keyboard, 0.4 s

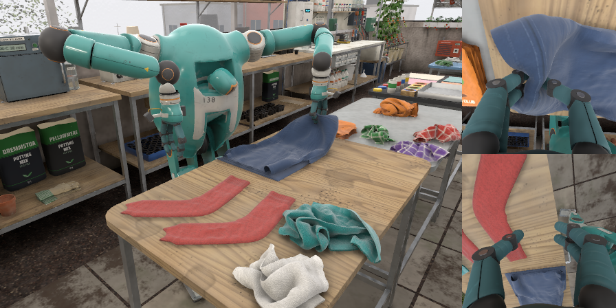R -180 392 955, 2 100 -6, -59 6 80, 49, tips 0 -34 146, 12 33 147, -12 33 147. L 348 409 1296, 2 100 1, -65 2 -76, 3, tips 0 8 142, 12 -12 145, -12 -12 145. Base. Camera 1317, 0 39 92, 100 1 0

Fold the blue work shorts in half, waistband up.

L> a7 r10 s8 i1 l1 x3
